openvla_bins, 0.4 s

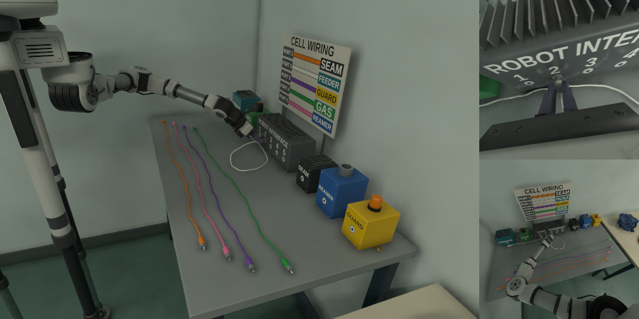R 84 -86 1285, 66 52 55, 33 45 -83, 13. Base. Camera 583, 3 -88 -48

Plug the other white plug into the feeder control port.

128 128 128 128 128 128 75 128 128 128
